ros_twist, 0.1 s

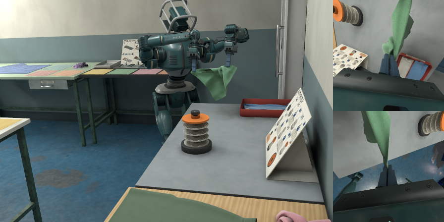R 502 -43 282, 36 -18 -92, 79 -47 40, 2. L 606 128 310, 33 -25 -91, -78 46 -41, 3. Base. Camera 2468 -714 712, -92 23 -31, 26 96 -6

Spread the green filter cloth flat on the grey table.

right_twist: {linear: {x: 0.056, y: 0.007, z: -0.077}, angular: {x: 0.24, y: 0.00, z: 0.01}}
right_gripper: {position: 0.003}
left_twist: {linear: {x: -0.002, y: -0.002, z: -0.001}, angular: {x: -0.34, y: 0.08, z: -0.13}}
left_gripper: {position: 0.005}
cmd_vel: {linear: {x: 0.000, y: 0.000}, angular: {z: 0.00}}
